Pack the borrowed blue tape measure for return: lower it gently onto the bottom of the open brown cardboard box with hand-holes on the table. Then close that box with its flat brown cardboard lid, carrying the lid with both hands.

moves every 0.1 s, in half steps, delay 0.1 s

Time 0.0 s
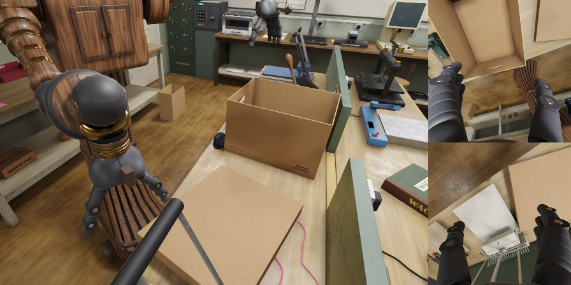C535 R458600334500600500573500568126t500425645i523574647m500574647r477574647e403570394 L549554508500600500427500432126t500576645i523426647m500426647r477426647e504486580

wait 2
L497502496498500502500
L494508489494500503500
L489512484489500506500
L483516477485500509500
L482520471482498512500
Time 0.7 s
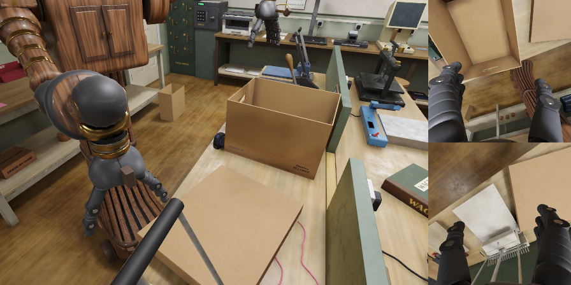C535 R458601334500600500573500568126t500425645i523574647m500574647r477574647e403570394 L547556505496600494427493432126t500576645i523426647m500426647r477426647e504488580

L479522463478498514500
R498498500 L473522456475496517500
L468522449471494520500
L467520445469494520500
L466518441466492523500
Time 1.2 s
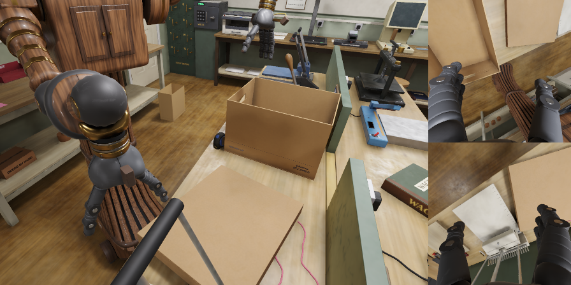C535 R458600334500600500573500568126t500425645i523574647m500574647r477574647e403570394 L540562492482594472432467434126t500576645i523426647m500426647r477426647e506496582

L466514437462490526500
L465506433459486528500
L468500431457482531500
L473494432457480533500e502566510
L479488435458476537500e500566508
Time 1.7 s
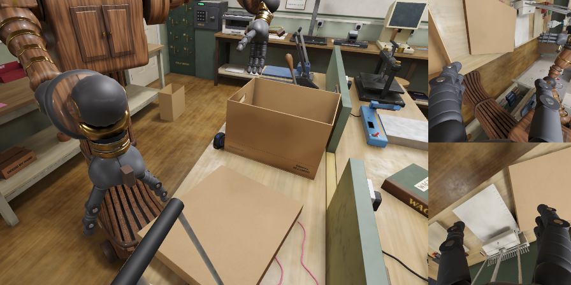C535 R458600335500600500573500568126t500425645i523574647m500574647r477574647e403570394 L531564474466570437454430446126t500576645i523426647m500426647r477426647e508511584

L487484435457472539500e496576509
L496480440455466541500e495580505
L508478446458462545500e491584506
L520480455460460548500
L532486463463456552500
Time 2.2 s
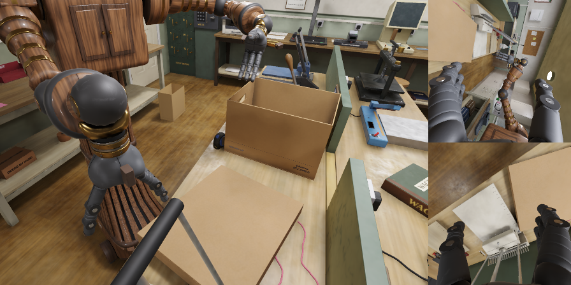C535 R458601334500600500573500568126t500425645i523574647m500574647r477574647e403569394 L530558457471526408500404473126t500576645i523426647m500426647r477426647e507531586

L544494473468452555500
R500500500 L552510484473452558500
L553522492479452559500
L548530497487454558500
L541534502494460552500
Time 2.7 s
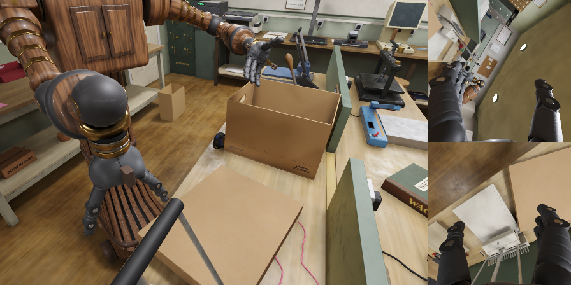C535 R458600334500600500573500568126t500425645i523574647m500574647r477574647e403570394 L544559452511495401555417510126t500576645i523426647m500426647r477426647e500553586

L533534504500464545500
L527532505506466540500
L520530506509470537500
L514530510513472536500
L507534513515474534500
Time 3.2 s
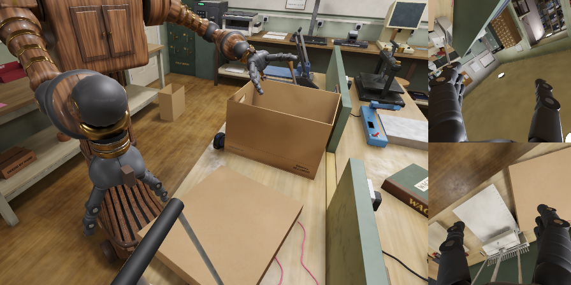C535 R458600334500600500573500568126t500425645i523574647m500574647r477574647e403570394 L552569453541509409577443530126t500576645i523426647m500426647r477426647e496561586

L499536518517476533500
L492540522517476533500
L486540523519478533500
L480542524518480531500
L475540527520482529500
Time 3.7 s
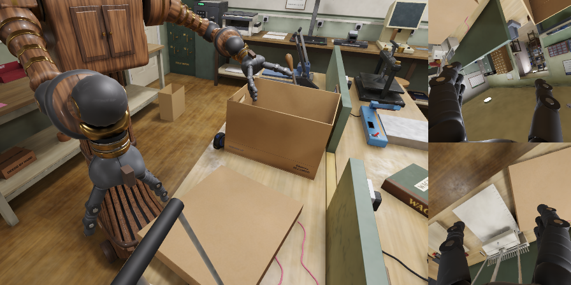C535 R458600335500600500573500568126t500425645i523574647m500574647r477574647e403570394 L551580459553537424584463540126t500576645i523426647m500426647r477426647e496561586

L471540530520482529500
L467536531522484528500
L463534532521486526500
L462532534521488522500
L462530534520488521500
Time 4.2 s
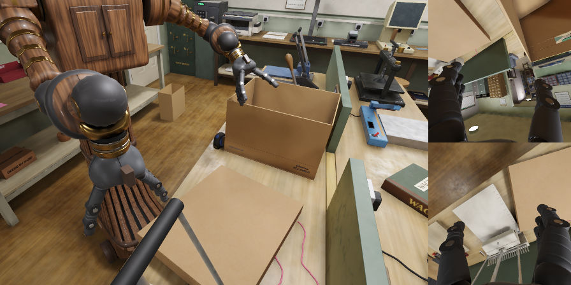C535 R458600334500600500573500568126t500425645i523574647m500574647r477574647e403570394 L542591467550563441585477548126t500576645i523426647m500426647r477426647e496561585

L462526534520490521500
L464522533520492519500
L466518533520492517500
L465516531517492515500
L469512528515494513500
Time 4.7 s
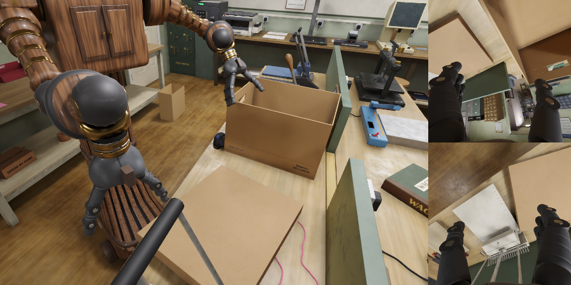C535 R458600334500600500573500568126t500425645i523574647m500574647r477574647e403570394 L532598477543580459584482552126t500576645i523426647m500426647r477426647e496561585

L472510526514496511500
L476508523514496510500
L478506521512496508500
L481504518509498506500
L487502515507498507500
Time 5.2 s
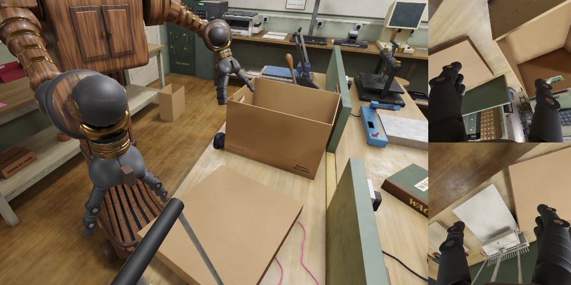C535 R458600334500600500573500568126t500425645i523574647m500574647r477574647e403570394 L525601483536588470583483553126t500576645i523426647m500426647r477426647e496562585

L492502510
L495500505502500502500
hold
hold
L500500500
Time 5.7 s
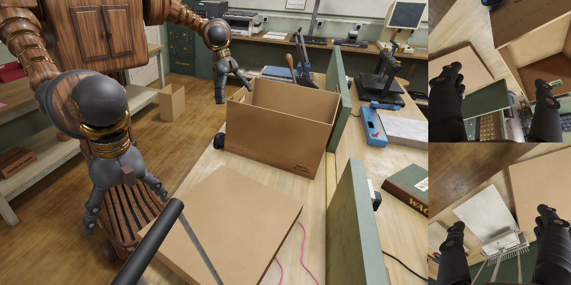C535 R458600334500600500573500568126t500425645i523574647m500574647r477574647e403570394 L523601485534590473583484553126t500576645i523426647m500426647r477426647e497561585

hold
L500500502500498500500t500497500i500503500m500503500r500503500
L501498504499488504500t500488500i500512500m500512500r500512500
L502496508500476508500t500488500i500512500m500512500r500512500
L492496524507468513500t500490500i500511500m500511500r500511500
L475500541517468515500t500493500i500510500m500510500r500510500
L457508561527480515500t500494500i500504500m500504500r500504500
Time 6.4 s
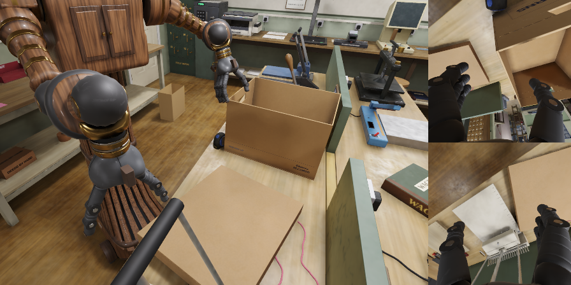C535 R458600335500600500573500568126t500425645i523574647m500574647r477574647e403570394 L523601488532592480575488565108t500564645i523439647m500439647r477439647e496565583

L445520576536492516500t500494500i500504500m500504500r500504500
L456546580528484509500t500497500i500501500m500501500r500500499
L477572570514470499500t500495501i500506500m500506500r500506500
L491590549502474498500t500498499i500502500m500502500r500502500
L497596527490484500500i500499500m500499500r500501500
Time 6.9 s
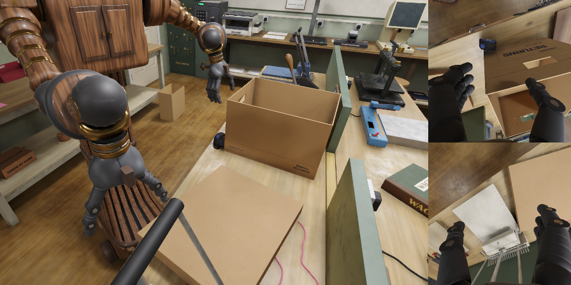C535 R458600334500600500573500568126t500425645i523574647m500574647r477574647e403570394 L512611506526596507562478575095t500558646i523445647m500445647r477445647e492565587

L498590509482496503500t500491500i500504500m500504500r500505500
L496580499481506508500t500500499i500500499m500500499r500499500
L493568495481510508500t500496500i500503500m500503500r500502500
L491556496483510505500t500503500i500498500m500498500r500498500
L494544499485508505500t500502500
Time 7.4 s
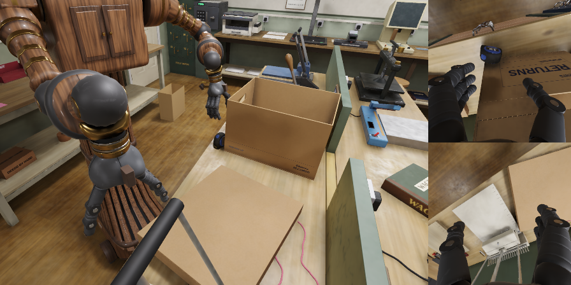C535 R458600334500600500573500568126t500425645i523574647m500574647r477574647e403570394 L511634509521598494560492579088t500553645i523448647m500448647r477448647e484563596

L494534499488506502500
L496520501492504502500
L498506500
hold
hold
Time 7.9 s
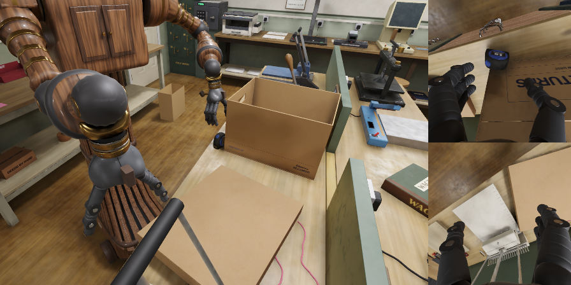C535 R458600335500600500573500568126t500425645i523574647m500574647r477574647e403570394 L510642509519597484564500577091t500555645i523447647m500447647r477447647e481561598

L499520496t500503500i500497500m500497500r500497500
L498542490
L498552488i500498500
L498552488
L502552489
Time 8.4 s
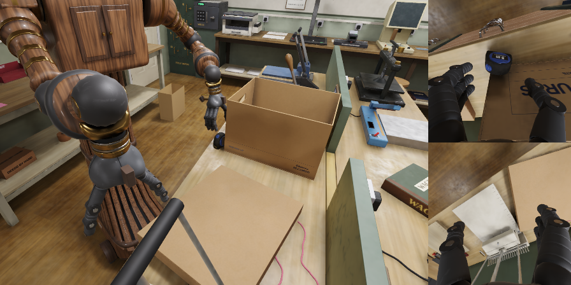C535 R458600335500600500573500568126t500425645i523574647m500574647r477574647e403570394 L510649507518597484564500577095t500557645i523444647m500444647r477445647e469576595

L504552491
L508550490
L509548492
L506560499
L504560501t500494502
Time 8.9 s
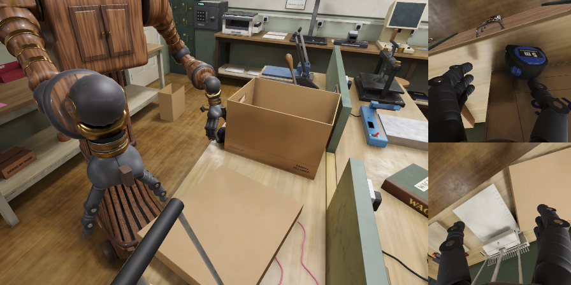C535 R457600334500600500573500568126t500425645i523574647m500574647r477574647e403570394 L512660504522597486565496576101t500562644i523444647m500444647r477445647e457590585

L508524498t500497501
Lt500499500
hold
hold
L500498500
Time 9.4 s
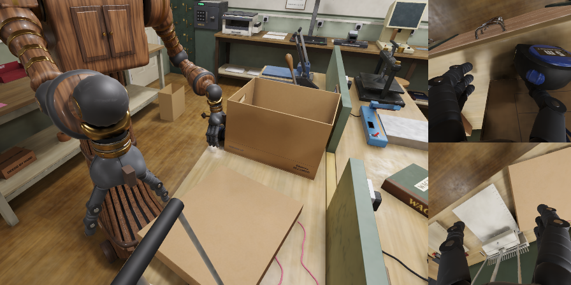C535 R458600335500600500573500568126t500425645i523574647m500574647r477574647e403570394 L512668504519597484564500577096t500557645i523444647m500444647r477445647e454593582

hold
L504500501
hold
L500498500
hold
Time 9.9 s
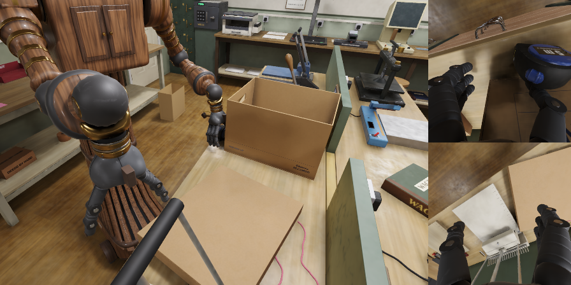C535 R458600335500600500573500568126t500425645i523574647m500574647r477574647e403570394 L513668504518597484564500577096t500557645i523444647m500444647r477445647e455593582

hold
hold
L500474500
L500448500
L499434504
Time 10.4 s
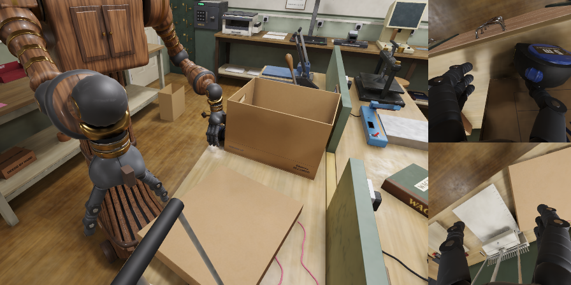C535 R458600334500600500573500568126t500425645i523574647m500574647r477574647e403570394 L513666504519597484564500577096t500557645i523444647m500444647r477445647e456592583

L500436510502500502500
L504454532505500505500
L508474553506498509500
L511490565508498511500
L508502564508498511500
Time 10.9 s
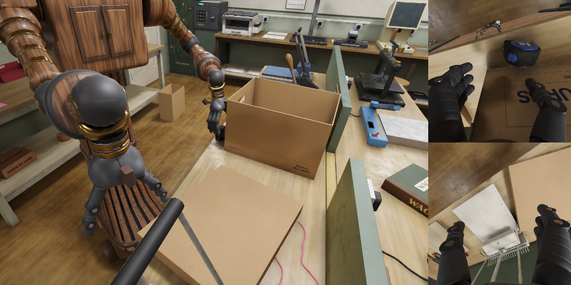C535 R458600334500600500573500568126t500425645i523574647m500574647r477574647e403570394 L513652510516598487564500577096t500557645i523444647m500444647r477445647e472575594

L506526550505498507500
L504546532503498506500
L501554516
L499552506
L498546500
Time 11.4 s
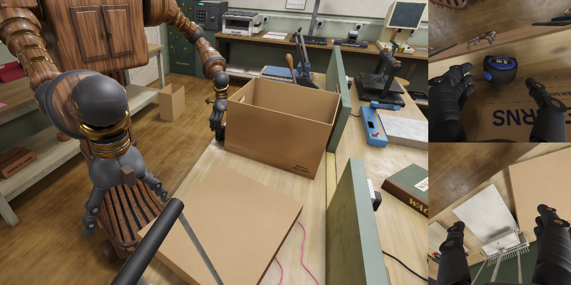C535 R458600334500600500573500568126t500425645i523574647m500574647r477574647e403570394 L515661522509599492562501578096t500557645i523444647m500444647r477445647e474569597

L500534498
L500518500
hold
hold
hold
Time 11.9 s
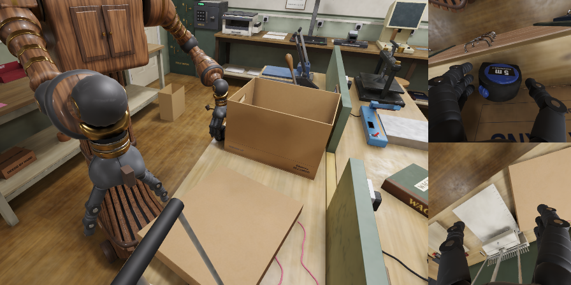C535 R458600334500600500573500568126t500425645i523574647m500574647r477574647e403570394 L515668522509599492562500578096t500557645i523444647m500444647r477445647e467578594

hold
hold
L498498500
L496498501
L498498500
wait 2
Lt500496500i500503500m500503500r500504500
Lt500495500i500504500m500504500r500505500
Li500504500m500504500
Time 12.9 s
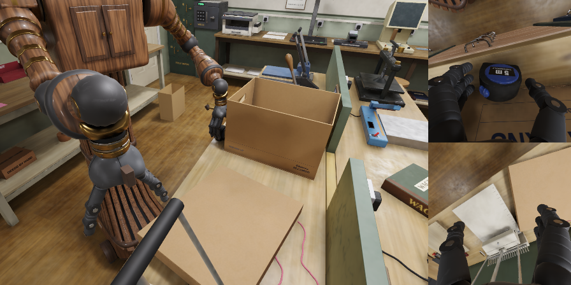C535 R458600335500600500573500568126t500425645i523574647m500574647r477574647e403570394 L514668522509599492562500578095t500557645i523445647m500444647r477445647e467578594

Li500504500m500504500r500505500
Lt500498500i500504500m500504500r500505500
Lt500498500i500504500m500505500r500505500
Lt500497500i500505500m500505500r500505500
Lt500496500i500505500m500505500r500505500
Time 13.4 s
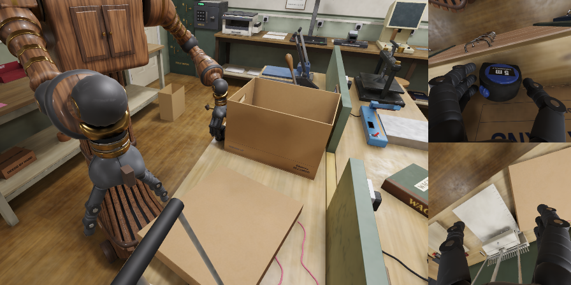C535 R458600335500600500573500568126t500425645i523574647m500574647r477574647e403570394 L514668522509599492562500578085t500553645i523451647m500450647r477453647e467578594

Lt500496500i500505500m500505500r500505500
Lt500496500i500505500m500505500r500505500
Lt500496500i500505500m500505500r500505500
Lt500496500i500505500m500505500r500505500
Lt500496500i500505500m500499500r500505500
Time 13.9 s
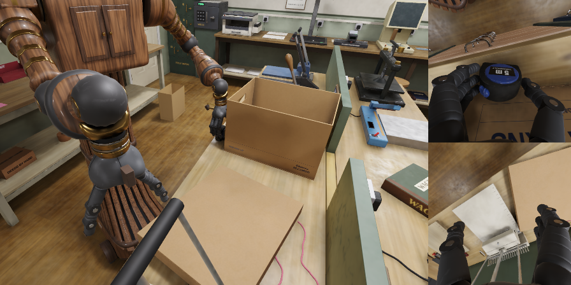C535 R458600334500600500573500568126t500425645i523574647m500574647r477574647e403570394 L514668522509599492562500578074t500548645i523457647m500457647r477459647e467578594

Lt500501500i500500499m500499500r500505500
Lr500505500
Lr500505500
Lr500505500
Li500500501r500505500
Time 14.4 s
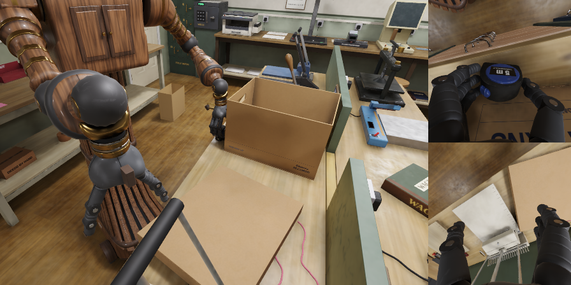C535 R458600334500600500573500568126t500425645i523574647m500574647r477574647e403570394 L514668522509599492562500578074t500548645i523458646m500457647r477466647e467578594

Lr500505500
Lr500505500
Lr500505500
Lr500505500
Lr500505500
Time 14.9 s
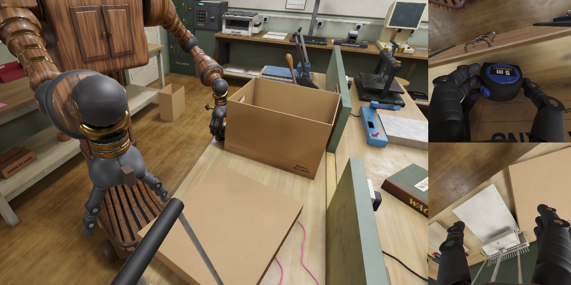C535 R458600335500600500573500568126t500425645i523574647m500574647r477574647e403570394 L514668522509599492562500578074t500548645i523458647m500457647r477473647e467578594

Lr500505500
Lr500505500
Lr500506500
Lr500506500
Lr500506500
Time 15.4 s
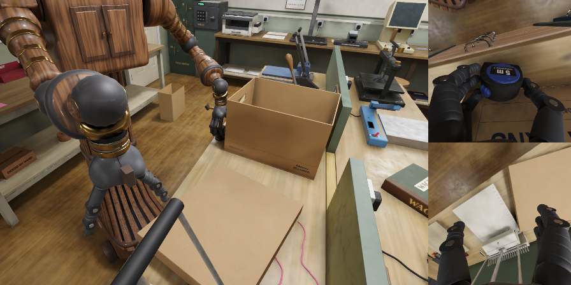C535 R458600334500600500573500568126t500425645i523574647m500574647r477574647e403570394 L514668522509599492562500578074t500548645i523458647m500457647r477480647e467578594

Lr500506500
Lr500506500
Lr500506500
Lr500506500
Lr500506500
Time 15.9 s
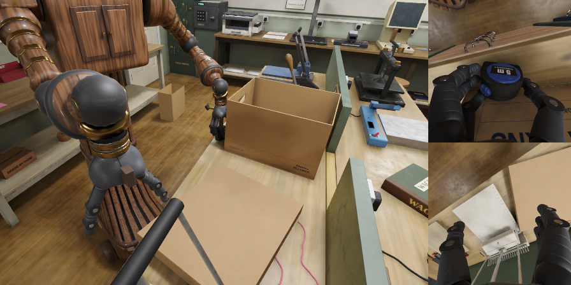C535 R458600334500600500573500568126t500425645i523574647m500574647r477574647e403570394 L515668522509599492562500578074t500549645i523458647m500457647r477488647e467578594

Lr500506500
Lt500494500i500503500m500503500r500503499
Lt500485499i500507499m500507499r500505497
Lt500476497i500512499m500512499r500508495
Lt500476497i500512499m500513499r500508496
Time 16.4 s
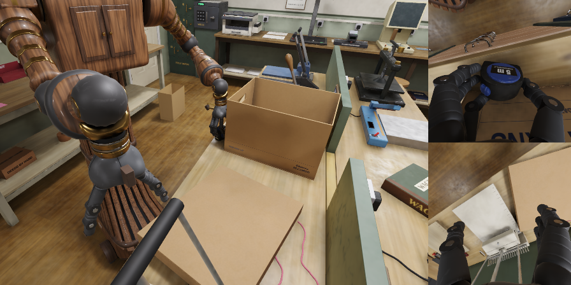C535 R458600334500600500573500568126t500425645i523574647m500574647r477574647e403570394 L514668522509599492562500578071t500546645i523459647m500458647r477495646e467578594

Lt500477496i500515498m500515498r500507497
Lm500516498r500503499
Li500516498m500517498r500500501
Li500517498
hold
L498496500
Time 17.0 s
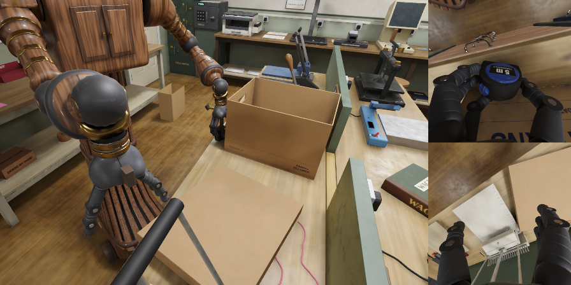C535 R458600334500600500573500568126t500425645i523574647m500574647r477574647e403570394 L515668522509599492562501578069t500543645i523459647m500457647r477501644e467577594

L499472496
L498448488498502498500
L485434466492506502500
L470430441487508505500
L461428424483512505500
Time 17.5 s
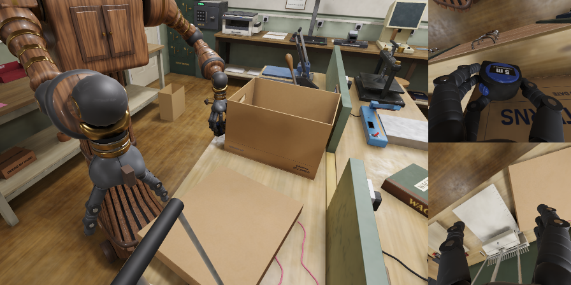C535 R458600335500600500573500568126t500425645i523574647m500574647r477574647e403570394 L512657517508599488565504576068t500543645i523459647m500457647r477501644e474570597

L456428419481516506500
L454426419480516504500
L455422423480518504500
L462416428480522502500
L470412430481524498500
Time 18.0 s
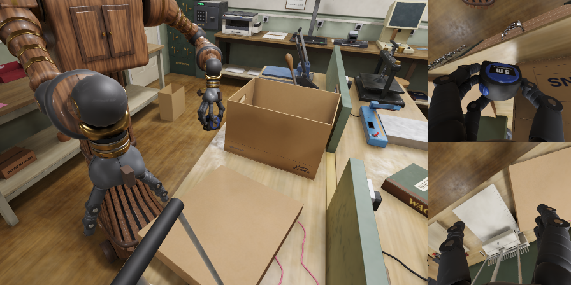C535 R458600334500600500573500568126t500425645i523574647m500574647r477574647e403570394 L500636495501595470575519564068t500543645i523459647m500457647r477501644e478569595

L486406436484524491500
L505402440489526484500
L535406450493524477500
L564416461499518472500
L587432475503510471500r500499501
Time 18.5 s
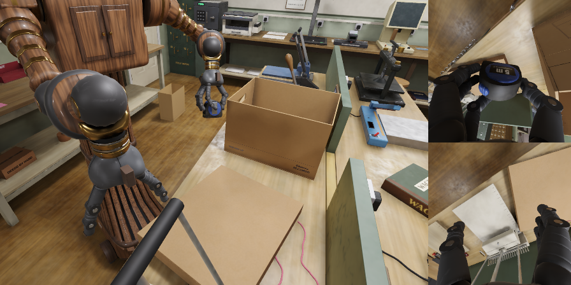C535 R458600334500600500573500568126t500425645i523574647m500574647r477574647e403570394 L503611479507591460589512543068t500543645i523459647m500457647r477501644e487569588

L599444485505504475500
L607454494508498478500
L610462501508492480500
L611472507509490484500
L614478511508486490500r500501499
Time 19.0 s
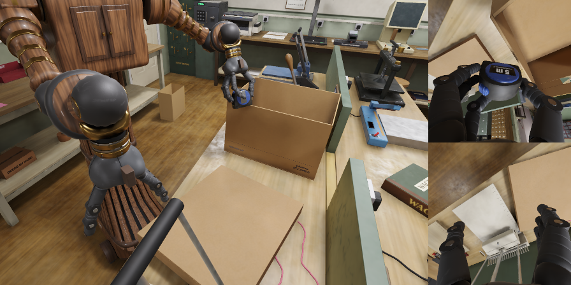C535 R458600334500600500573500568126t500425645i523574647m500574647r477574647e403570394 L532598476526590466590490543068t500543645i523459647m500457647r477499645e497571577

L615488516509484496500
L616498522510482498500
L613516525509480504500
L609532526510478510500
L599552526509480517500r500499501
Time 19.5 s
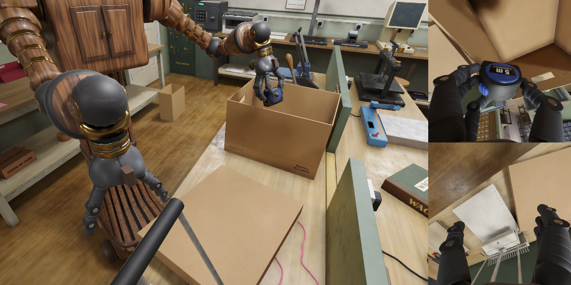C535 R458600335500600500573500568126t500425645i523574647m500574647r477574647e403570394 L563599482529593479582487555068t500543645i523459647m500457647r477500644e502575563

L590568523508482521500
L575582520508486521500
L558590515508488521500
L541602510505492517500
L529610503502494512500
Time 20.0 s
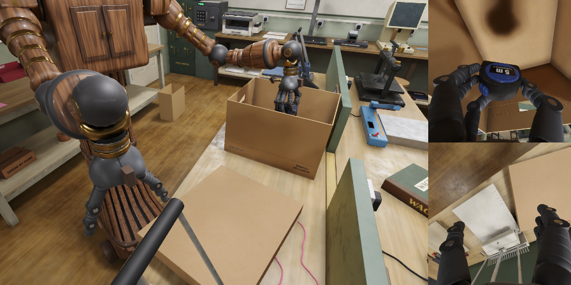C535 R458600334500600500573500568126t500425645i523574647m500574647r477574647e403570394 L584620487512599489576498565068t500543645i523459647m500457647r477499645e506579542

L516614501
L506610501502498500500
L498602502502500500500
L494588503
L491574504502500498500
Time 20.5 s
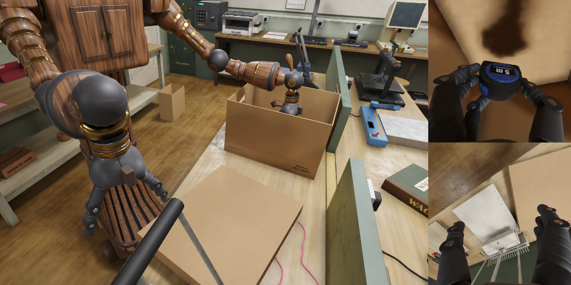C535 R458600334500600500573500568126t500425645i523574647m500574647r477574647e403570394 L587649487507599490575501567068t500543645i523459647m500457647r477499645e505581529

L488562502
L491548504
L496536503
L498526500
L500520500
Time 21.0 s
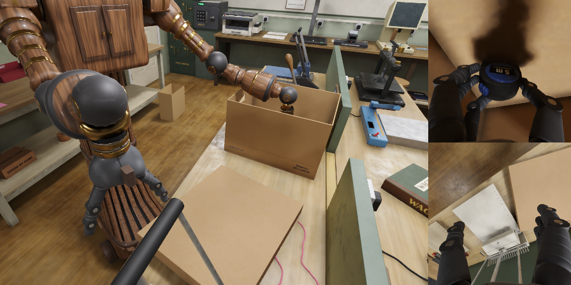C535 R458600335500600500573500568126t500425645i523574647m500574647r477574647e403570394 L585663488508599491575500567068t500543645i523459647m500457647r477499645e504582525

L500514500500502500500
L498510500
L498506500
L500502500
hold
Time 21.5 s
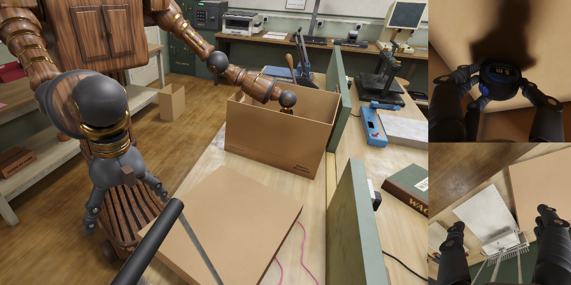C535 R458600334500600500573500568126t500425645i523574647m500574647r477574647e403570394 L585667488508599490575500566068t500543645i523459647m500457647r477499645e505581522

hold
L500502500t500481497i500514498m500514498r500501499
Lt500492500i500506500m500506500r500501500
Lt500501500i500499500m500499500r500499500
Lt500502500i500498500m500498500r500497500
Lt500503500i500497500m500497500r500496500
Lt500504500i500496500m500496500r500495501
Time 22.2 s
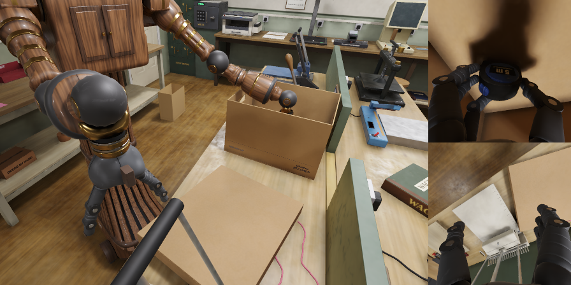C535 R458600335500600500573500568126t500425645i523574647m500574647r477574647e403570394 L585667488508599490575501566072t500545645i523457647m500456647r477499645e505580521

Lt500510500i500490500m500490500r500481501
Lt500517500i500483500m500483500r500469502
Lt500513500i500487500m500487500r500462502
Lt500506500i500495500m500495500r500468502
Lt500499500i500502500m500503500r500473500
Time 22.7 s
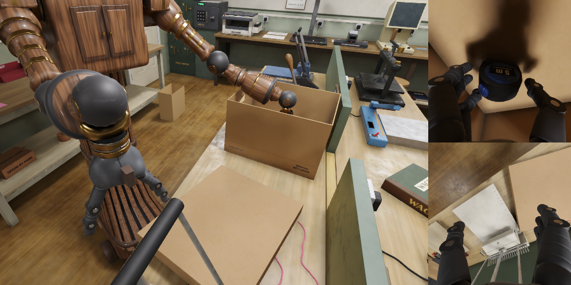C535 R458600334500600500573500568126t500425645i523574647m500574647r477574647e403570394 L585667488508599491575500566101t500559645i523442647m500440647r477471647e505581522

hold
Lm500503500
Lr500496499
hold
hold
R507504503505514493500 L504470499500498500500t500507500i500493500m500494500r500492500
